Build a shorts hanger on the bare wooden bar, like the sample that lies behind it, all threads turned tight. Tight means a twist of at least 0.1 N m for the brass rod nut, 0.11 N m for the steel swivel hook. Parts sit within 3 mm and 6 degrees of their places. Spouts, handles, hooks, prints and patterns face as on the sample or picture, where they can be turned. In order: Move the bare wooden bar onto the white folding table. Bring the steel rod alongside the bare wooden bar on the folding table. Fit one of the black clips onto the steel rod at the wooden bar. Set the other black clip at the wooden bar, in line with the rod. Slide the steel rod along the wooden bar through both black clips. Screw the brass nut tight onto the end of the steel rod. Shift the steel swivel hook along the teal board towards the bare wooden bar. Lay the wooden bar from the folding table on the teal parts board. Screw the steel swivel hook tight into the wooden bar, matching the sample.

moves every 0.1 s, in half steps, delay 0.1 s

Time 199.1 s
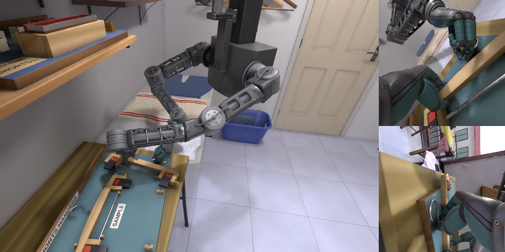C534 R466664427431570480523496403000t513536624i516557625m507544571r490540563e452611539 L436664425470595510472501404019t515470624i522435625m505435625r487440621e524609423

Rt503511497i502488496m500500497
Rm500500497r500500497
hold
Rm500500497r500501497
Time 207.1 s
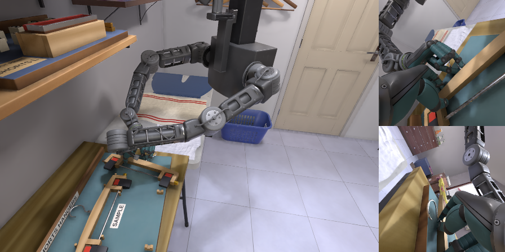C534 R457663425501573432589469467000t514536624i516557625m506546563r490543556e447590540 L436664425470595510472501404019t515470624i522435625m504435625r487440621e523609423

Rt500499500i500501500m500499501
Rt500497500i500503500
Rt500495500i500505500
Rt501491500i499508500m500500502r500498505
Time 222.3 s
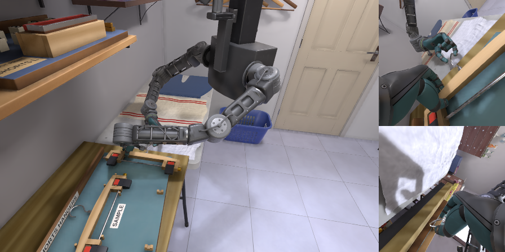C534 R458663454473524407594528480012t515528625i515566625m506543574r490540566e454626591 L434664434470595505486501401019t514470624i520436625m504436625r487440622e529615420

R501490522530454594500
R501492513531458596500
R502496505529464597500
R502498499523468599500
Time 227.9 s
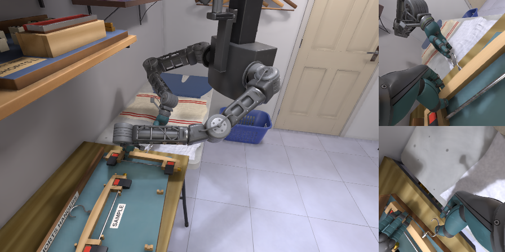C534 R459662459484530406456583534012t515528625i515566625m506543574r490540566e444610573 L434664434470595505487501401019t514470624i523436625m504436625r487440622e529615420

R501504502502456600500
R498502501504452599500
R496502500506452590500
R496500500507458574500
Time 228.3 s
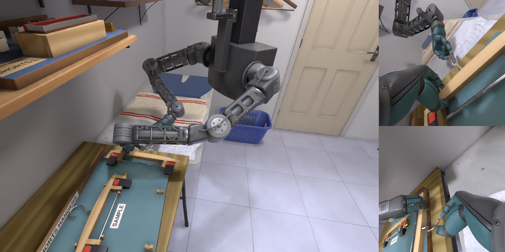C534 R459662459495524403406531512012t515528625i515566625m506543574r490540566e443608571 L434664434470595505487501401019t514470624i522436625m504436625r487440622e529615420

R496502491505472550500
R497508469502486523500
R495512456498504495500
R495512456495520465500
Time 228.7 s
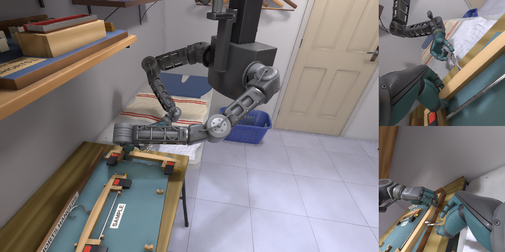C534 R458664455504527404400502496012t515528625i515566625m506543574r490540566e443608567 L434664434470595505486501401019t514470624i522436625m504436625r487440622e529615420

R499510470494534439500
R502504486493544417500
R505500496494548406500
R504496500498548400500
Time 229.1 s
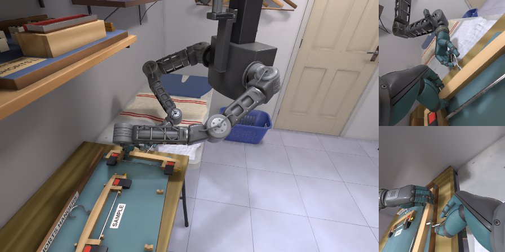C534 R458665450492524403413546519012t515528625i515566625m506543574r490540566e445613564 L434664434470595505486501401019t514470624i522436625m504436625r487440622e529615420

R502496499500544399500
R500496500497538398500 Lt501471488
R498500501493532398500
R499500503489530395500
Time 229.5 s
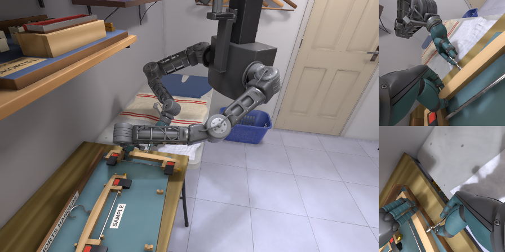C534 R457664450483532407473589535012t514528625i515566625m506543574r490540566e445614568 L434664434470595505486501401019t514470624i522436625m504436625r487440622e529615420

R499500503483530396500
R499502503479530397500
R501504502474532400500
R501504502470536401500
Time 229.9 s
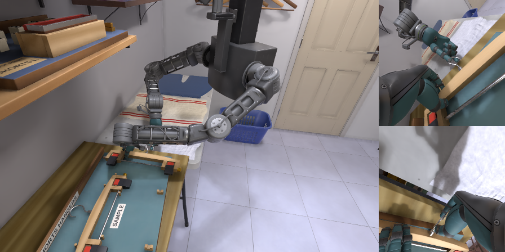C534 R457664450486531406546586522012t514528625i515566625m506543574r490540566e447618577 L434664434470595505486501401019t514470624i522436625m504436625r487440622e529615420

R503506503469542402500
R505504502471546403500
R506502499474550404500
R506500499478552404500
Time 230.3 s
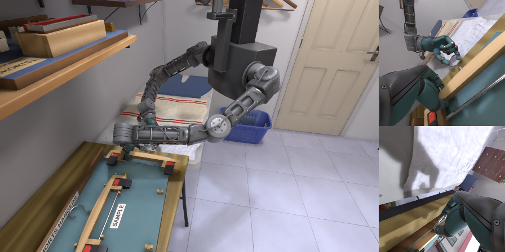C534 R457665450478524406589545491012t514528625i515566625m506543574r490540566e453628584 L434664434470595505486501401019t514470624i522436625m504436625r487440622e529615420

R504502500483546411500
R502500499488534426500
R502500499492520449500
R502498499495510476500
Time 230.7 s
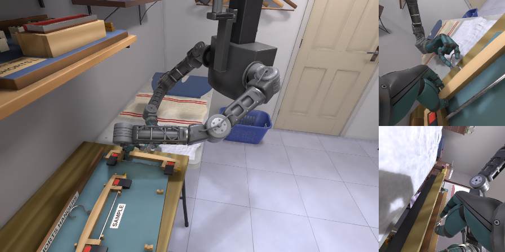C534 R457665450466532412590484459012t514528625i515566625m506543574r490540566e465640589 L434664434470595505486501401019t514470624i522436625m504436625r487440622e529615420

hold
Rt501500500 Lt502470488
hold
R502500504502494514500e488488503
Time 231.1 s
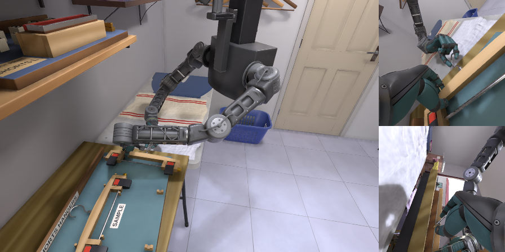C534 R457665450465534413586473456012t515528625i515566625m506543574r490540566e467642589 L434664434470595505486501401019t514470624i522436625m504436625r487440622e529615420

R504498509504488538500
R503496516509476562500e456452509
R503496525513460582500e444436508
R500492529520450592500
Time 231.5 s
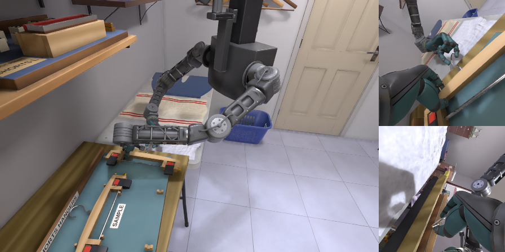C534 R458664453468525409595511470012t515528625i515566625m506543574r490540566e460634591 L434664434470595505486501401019t514470624i522436625m504436625r487440622e529615420

R500490529526448596500
R501490526528450595500
R500490520531454596500
R503494512531460598500
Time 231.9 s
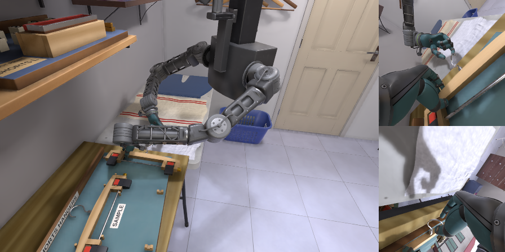C534 R459662458485527405569572509012t515528625i515566625m506543574r490540566e450620589 L434664434470595505486501401019t515470624i522436625m504436625r487440622e529615420

R503494503530466600500
R504498500527468602500
R504498498521470603500
R504500498514470603500
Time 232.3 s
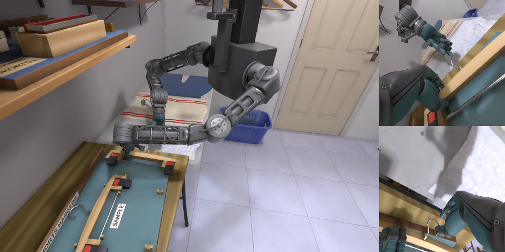C534 R459662459485533407500594534012t515528625i515566625m506543574r490540566e445613579 L434664434470595505486501401019t515470624i522436625m504436625r487440622e529615420

R504502498511470605500
R503504501506466605500
R503506501504460604500
R501506502503454602500
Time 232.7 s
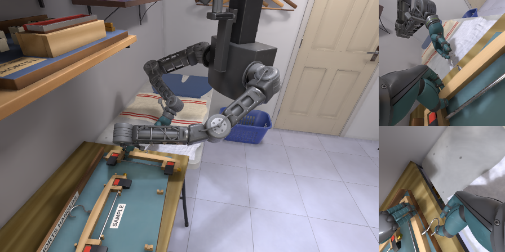C534 R459662459485526405430566529012t515528625i515566625m506543574r490540566e445613573 L434664434470595505486501401019t515470624i522436625m504436625r487440622e529615420

R497502499504450599500
R496502500506452590500
R496500502508460575500
R498502490508472551500
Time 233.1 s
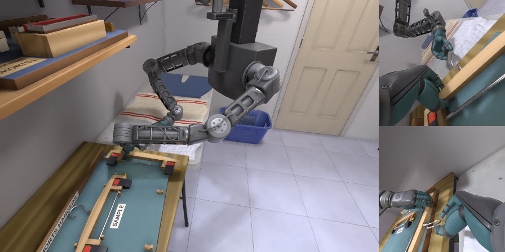C534 R459663459500525403401515504012t515528625i515566625m506543574r490540566e444611572 L434664434470595505486501401019t515470624i522436625m504436625r487440622e529615420

R495508469
R495512456498502495500
R495512456493518466500
R499510470492532440500 Lt503470488i499517494m500511495r500498501
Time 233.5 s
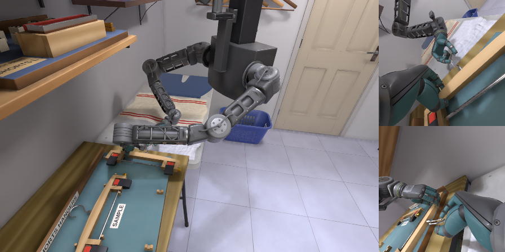C534 R458664451502525403400508500012t515528625i515566625m506543574r490540566e445612567 L434664434470595505486501401019t515470624i522436625m504436625r487440622e529615420

R502504486493546417500
R505500496494550404500
R504498500496548399500
R503496501497544398500
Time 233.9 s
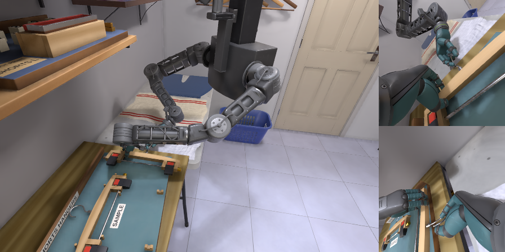C534 R458665449487524404423558525012t515528625i515565625m506543574r490540566e447616565 L434664434470595505486501401019t515470624i522436625m503436625r487440621e529615420

R502496499496538396500
R500498500494534395500
R498500501489530395500
R499500503483528396500
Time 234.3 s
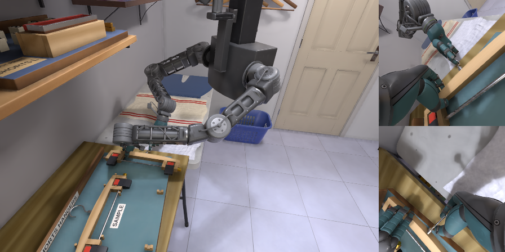C534 R458664449483533407489593535012t515528625i515566625m506543574r490540566e447617568 L434664434470595505486501401019t515470624i522436625m503436625r487440621e529615420

R499502503479530395500
R499504503473532398500
R501504502470536400500
R503504503469542402500
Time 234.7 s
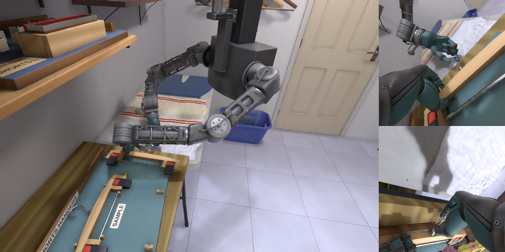C534 R457664449485529405561578514012t515528625i515566625m506543574r490540566e449621578 L434664434470595505486501401019t515470624i522436625m503436625r487440621e529615420

R504504500471548403500
R506504499474550404500
R506502499476552403500
R504500500481546410500t500500499
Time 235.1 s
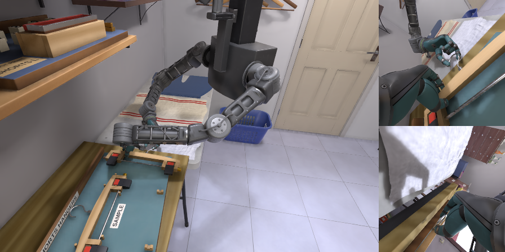C534 R457665449471525408595521475012t515528625i515566625m506543574r490540566e458633586 L434664434470595505486501401019t515470624i522436625m503436625r487440621e529615420

R504500500487534424500
R504500498492520449500
R502500499495510476500
Rt500501500
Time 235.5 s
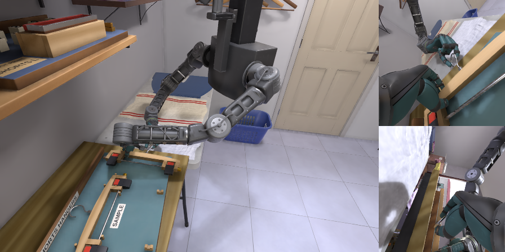C534 R457665450465534413586475455012t515527624i515566625m506543574r490540566e468643589 L434664434470595505486501401019t515470624i522436625m503436625r487440621e529615420

R503498501
hold
R503500503501494513500
R502498510505484535500e470472507
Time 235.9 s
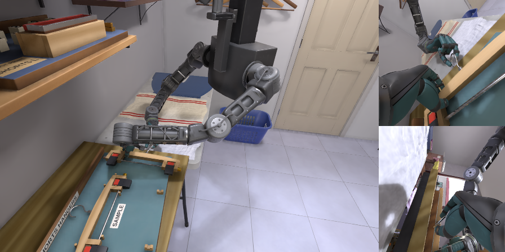C534 R457665450464533413586476456012t515528624i515566625m506543574r490540566e469644589 L434664434470595505486501401019t515470624i522436625m503436625r487440621e529615420

R502494519510472561500e452452511
R499492527515460581500e442438509
R502492528520452592500
R500492529524448595500
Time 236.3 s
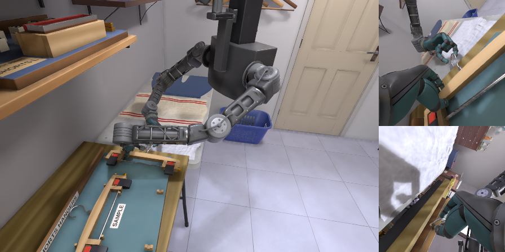C534 R458663454471525408595519475012t515528624i515566625m506543574r490540566e461636591 L434664434470595505486501401019t515470624i522436625m503436625r487440621e529615420

R499490527527450593500
R501492522532454593500
R503492512531458596500
R503494503530464599500
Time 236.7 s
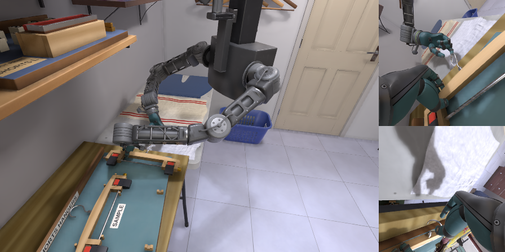C534 R459662459487530405555581518012t515528624i515566625m506543574r490540566e450620587 L434664434470595505486501401019t515470624i522436625m503436625r487440621e529615420

R502496499526468600500
R502498499520470601500
R504502498516470603500
R504504498510470603500
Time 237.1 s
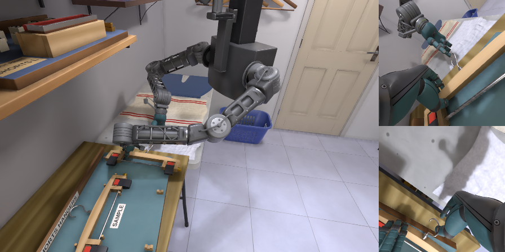C534 R459662459484534407484592536012t515528624i515566625m506543574r490540566e446616578 L434664434470595505486501401019t515470624i522436625m503436625r487440621e529615420

R504502498505466603500
R503504501503460602500
R501504502502456600500
R496504502503452598500e489474494
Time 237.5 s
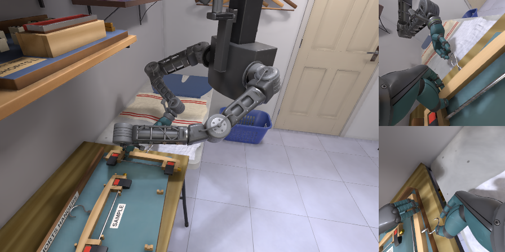C534 R459662459489525404420555524012t515528624i515566625m506543574r490540566e446616574 L434664434470595505486501401019t515470624i522436625m503436625r487440621e529615420

R496502502505452588500e483460492
R496498500505458574500
R496502491505472550500
R495508469502486523500
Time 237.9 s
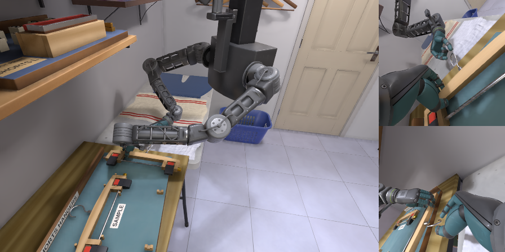C534 R459662459502526404400508500012t515528624i515566625m506543574r490540566e444610573 L434664434470595505486501401019t515470624i522436625m503436625r487440621e529615420

R495512456499504494500
R497512455496520467500
R499510470494534439500
R501504484494544419500
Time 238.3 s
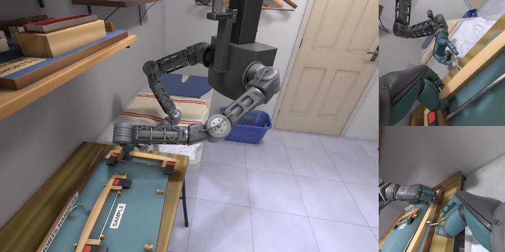C534 R458665450497525403403524509012t515528624i515566625m506543574r490540566e445614566 L434664434470595505486501401019t515470624i522436625m503436625r487440621e529615420

R503500497494550406500
R504498500496548401500
R503496501498542400500
R500496500497538398500
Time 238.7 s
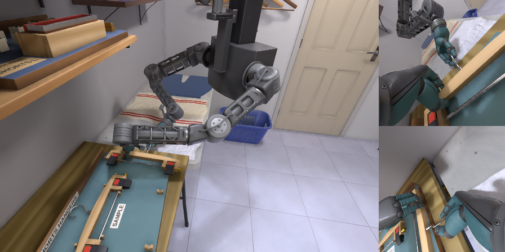C534 R458664450484529406447578533011t515528624i515566625m506543574r490540566e447617566 L434664434470595505486501401019t515470624i522436625m503436625r487440621e529615420

R498498501495534397500
R498500501489530395500
R499502503483528396500
R499502503478530398500
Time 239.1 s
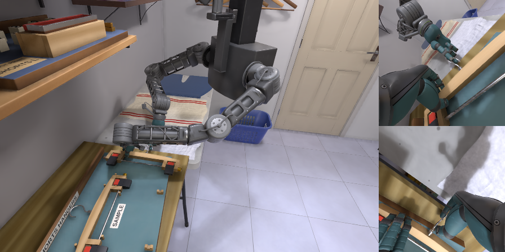C534 R457664450486534407521593531012t515528624i515566625m506543574r490540566e447618573 L434664434470595505486501401019t515470624i522436625m503436625r487440621e529615420

R501504502474534400500e529548548
R503504501470538401500
R505504502469542404500i500499500
R504502500470546406500
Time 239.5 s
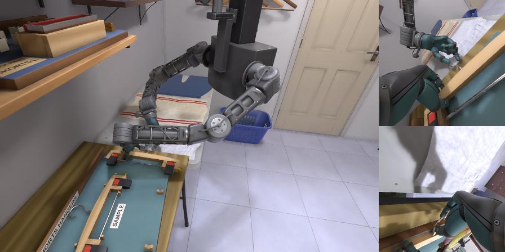C534 R457664450482526405581559501012t515528624i515566625m506543574r490540566e454629582 L434664434470595505486501401019t515470624i522436625m503436625r487440621e529615420

R504502500475550406500
R506502499478552404500
R504500500482546413500
R502500499486536427500
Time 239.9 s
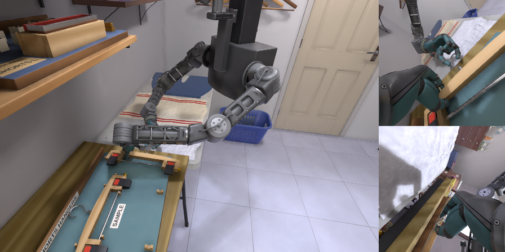C534 R457665450468528410594503467011t514528624i515565626m506543574r490540566e462638587 L434664434470595505486501401019t515470624i522436625m503436625r487440621e529615420

R500500500492522449500
hold
R502498499498502495500 Lt502470487i498518493m502511495
hold
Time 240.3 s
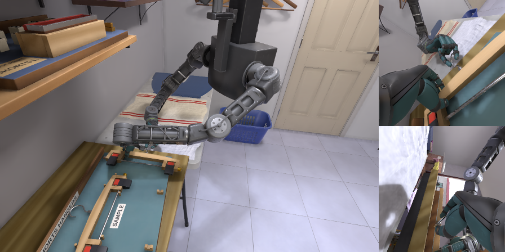C534 R457665450465534413586474455011t514528624i515565626m506543574r490540566e470645589 L434664434470595505486501401019t515470624i521436625m504436625r487440621e529615420

hold
R501500502
R501500502501498502500
R501500506505492520500e478482506
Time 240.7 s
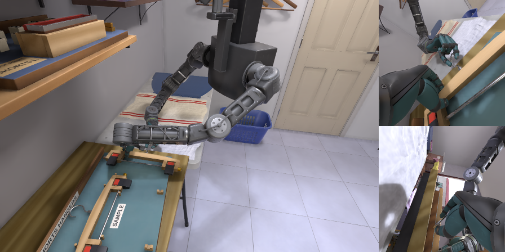C534 R457665450465534413586474456011t514528624i515565626m506543574r490540566e470645589 L434664434470595505486501401019t515470624i520436625m505436625r487440621e529615420

R501498513508482542500
R499496522511468568500
R499494527515456586500e447442509
R500492529521450594500e440430503
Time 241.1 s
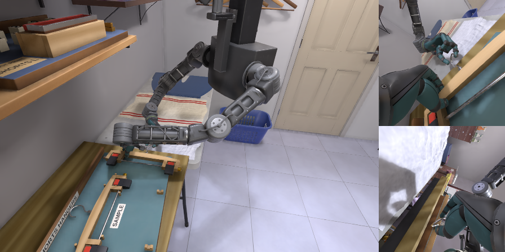C534 R457664453469527409595508470011t515528624i515565626m506543574r490540566e465640590 L434664434470595505486501401019t515470624i520436625m505436625r487440621e529615420

R500490529525448594500e443428495
R500490524529450592500
R501490517530454594500
R502494510529460597500
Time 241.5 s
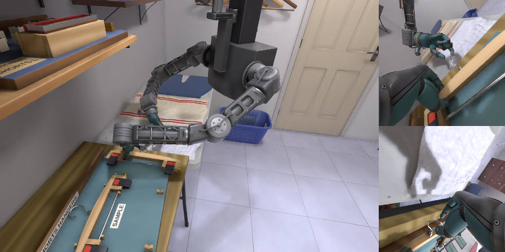C534 R458662458486529405565575513011t515528624i515565626m506543574r490540566e452623588 L434664434470595505486501401019t515470624i520436625m505436625r487440621e529615420

R503496503528466599500
R502498499524470601500
R503498497520470601500
R504500498513470602500
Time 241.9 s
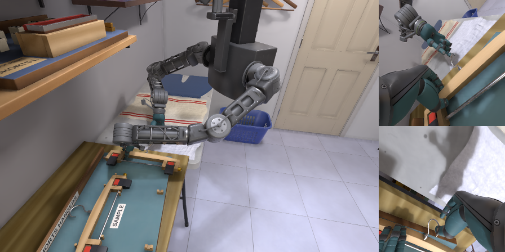C534 R458662459485534407506594534011t515528624i515565626m506543574r490540566e448618582 L434664434470595505486501401019t515470624i520436625m505436625r487440621e529615420

R504502500509468601500
R503504501504464601500
R500504500503460602500
R498502501502454600500e490478492
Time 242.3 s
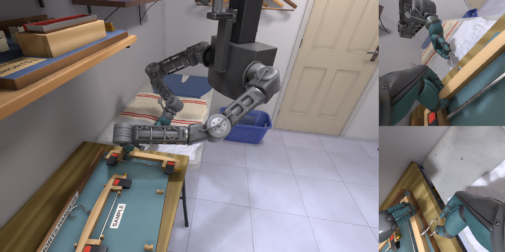C534 R459662459485528405436570531011t515528624i515565626m506543574r490540566e447617575 L434664434470595505486501401019t515470624i520436625m505436625r487440621e529615420

R498502501503450598500e484464494
R494500501506454585500
R497500499507462567500
R495504485505476540500
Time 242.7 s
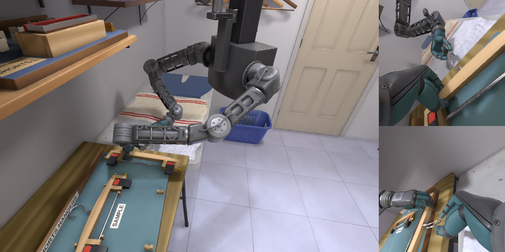C534 R459662459499526403401515505011t515528624i515565626m506543574r490540566e445612574 L434664434470595505486501401019t515470624i520436625m505436625r487440621e529615420

R495510465
R495512456498508486500
R498512457494524459500e505508449 Lm499510496
R499508474493538433500e504504456
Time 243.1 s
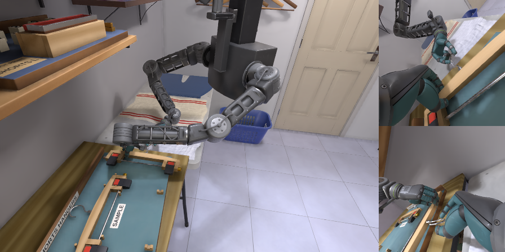C534 R458664452501526404401510501011t515528624i515565626m506543574r490540566e445612570 L434664434470595505486501401019t515470624i520436625m505436625r487440621e529615420

R503500488494548415500e504508476
R504500500496550405500
R504498500498548400500
R500496500497542398500i500501500
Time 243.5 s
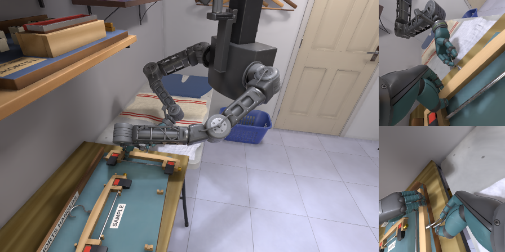C534 R457665450484528405436570531011t514528624i515565625m506543574r490540566e446614565 L434664434470595505486501401019t515470624i520436625m504436625r487440621e529615420

R500496500496536399500
R498498501494528410500
R498500501493522426500
R501500502494512454500
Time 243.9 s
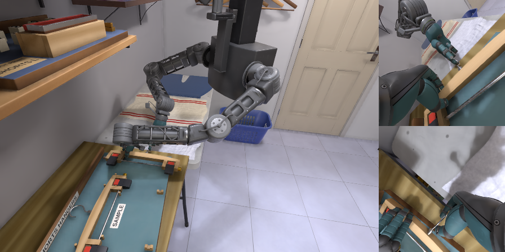C534 R457664450484534407498594535012t514528624i515566626m506543574r490540566e446615570 L434664434470595505486501401019t515470624i520436625m504436625r487440621e529615420

R501500502498504481500
hold
Lt501470488
hold
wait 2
